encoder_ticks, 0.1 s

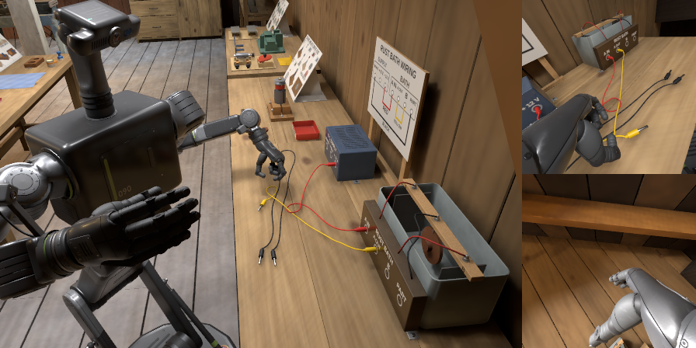R joints 51 83 -37 133 -34 -10 -160, 401 -178 523, 25 96 9, 86 -26 43, 96, tips 15 -12 123, 21 106 124, 4 106 125, -13 107 122, -28 104 102. L joints -48 16 69 122 86 -79 -20, 120 469 76, 7 -36 -93, -98 -19 0, 16, tips 17 -25 106, 17 -69 108, 6 -43 74, -10 -40 67, -21 -39 60. Torso joints 358. Base. Camera 767 -456 840, -50 67 -55, 82 58 -3
2628,2992,1622,3562,1661,1931,226,96,15,-12,123,21,106,124,4,106,125,-13,107,122,-28,104,102,1501,2234,2831,3432,3026,1147,1818,16,17,-25,106,17,-69,108,6,-43,74,-10,-40,67,-21,-39,60,358,0,0,2048

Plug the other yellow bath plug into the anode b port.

2628,2992,1623,3563,1661,1931,227,96,15,-12,123,21,106,124,4,106,125,-13,107,122,-28,104,102,1512,2185,2780,3440,2978,1181,1797,16,17,-25,106,17,-68,108,6,-43,75,-10,-40,67,-21,-39,60,358,0,0,2048
